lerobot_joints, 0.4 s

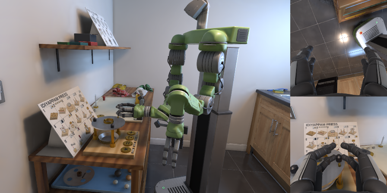R joints -57 -9 61 37 59 102 -31, 538 55 1036, 89 -46 -2, -46 -89 0, 10, tips 19 -13 146, 18 13 146, -18 14 147, -18 -14 147. L joints 37 -34 84 65 66 -155 81, 358 411 949, 0 0 -100, -61 -79 0, 126, tips 18 74 147, 18 -74 146, -18 -74 147, -18 74 147. Torso joints 735. Base. Camera 672 1018 1378, -27 -93 -26, -96 27 4
{"right_j1.pos": -57.5, "right_j2.pos": -8.7, "right_j3.pos": 61.3, "right_j4.pos": 36.7, "right_j5.pos": 59.1, "right_j6.pos": 102.4, "right_j7.pos": -31.2, "right_grip.pos": 8, "right_thumb_x.pos": 18.5, "right_thumb_y.pos": -13.5, "right_thumb_z.pos": 146.1, "right_index_x.pos": 18.4, "right_index_y.pos": 13.0, "right_index_z.pos": 146.2, "right_middle_x.pos": -18.4, "right_middle_y.pos": 14.1, "right_middle_z.pos": 146.5, "right_ring_x.pos": -18.4, "right_ring_y.pos": -14.0, "right_ring_z.pos": 146.5, "left_j1.pos": 37.4, "left_j2.pos": -34.3, "left_j3.pos": 84.4, "left_j4.pos": 65.4, "left_j5.pos": 65.9, "left_j6.pos": -155.0, "left_j7.pos": 81.1, "left_grip.pos": 100, "left_thumb_x.pos": 18.1, "left_thumb_y.pos": 74.3, "left_thumb_z.pos": 146.7, "left_index_x.pos": 18.4, "left_index_y.pos": -74.1, "left_index_z.pos": 146.2, "left_middle_x.pos": -18.4, "left_middle_y.pos": -74.1, "left_middle_z.pos": 146.7, "left_ring_x.pos": -18.4, "left_ring_y.pos": 73.8, "left_ring_z.pos": 146.9, "t1.pos": 735.5, "forward.pos": 0.0, "left.pos": 0.0, "turn_left.pos": 0.0}

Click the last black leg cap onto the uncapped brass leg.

{"right_j1.pos": -57.3, "right_j2.pos": -8.3, "right_j3.pos": 60.0, "right_j4.pos": 36.3, "right_j5.pos": 58.5, "right_j6.pos": 102.2, "right_j7.pos": -29.5, "right_grip.pos": 8, "right_thumb_x.pos": 18.5, "right_thumb_y.pos": -13.5, "right_thumb_z.pos": 146.1, "right_index_x.pos": 18.4, "right_index_y.pos": 12.7, "right_index_z.pos": 146.3, "right_middle_x.pos": -18.4, "right_middle_y.pos": -7.9, "right_middle_z.pos": 137.5, "right_ring_x.pos": -18.4, "right_ring_y.pos": 7.1, "right_ring_z.pos": 137.4, "left_j1.pos": 37.4, "left_j2.pos": -34.3, "left_j3.pos": 84.4, "left_j4.pos": 65.4, "left_j5.pos": 65.9, "left_j6.pos": -155.0, "left_j7.pos": 81.1, "left_grip.pos": 100, "left_thumb_x.pos": 18.1, "left_thumb_y.pos": 74.2, "left_thumb_z.pos": 146.3, "left_index_x.pos": 18.4, "left_index_y.pos": -74.6, "left_index_z.pos": 146.0, "left_middle_x.pos": -18.4, "left_middle_y.pos": -74.4, "left_middle_z.pos": 146.8, "left_ring_x.pos": -18.4, "left_ring_y.pos": 73.6, "left_ring_z.pos": 146.9, "t1.pos": 735.5, "forward.pos": 0.0, "left.pos": 0.0, "turn_left.pos": 0.0}
